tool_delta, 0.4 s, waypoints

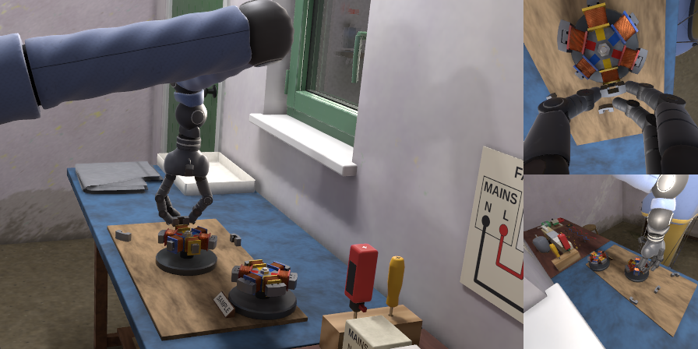R -159 578 1598, -4 100 0, -99 -4 -12, 26, tips 0 -26 176, 15 32 179, -15 14 175. Base. Camera 690, 2 27 96, 100 -8 0

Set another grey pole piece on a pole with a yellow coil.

R501499505500500500486t500510497i500481495m500501500 B500500500
